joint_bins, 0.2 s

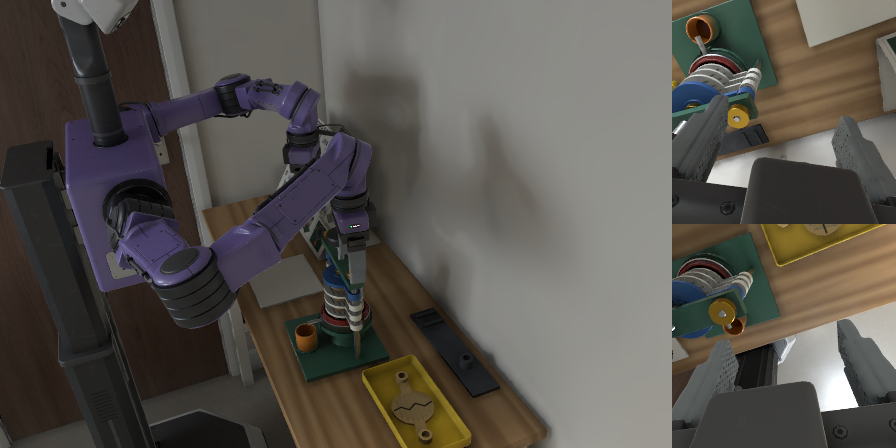R joints 151 80 43 117 -34 -121 85, 415 -367 319, 1 1 -100, -18 -98 -1, 84. L joints 97 5 100 87 -40 -126 -83, 429 -81 319, 1 -1 -100, 50 86 0, 87. Torso joints 763. Base. Camera 94 -1236 974, 27 81 -52, 93 -36 -6

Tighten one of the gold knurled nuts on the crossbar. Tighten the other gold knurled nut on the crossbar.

133 135 129 126 134 114 114 255 135 138 124 138 133 133 143 255 128 128 128 128
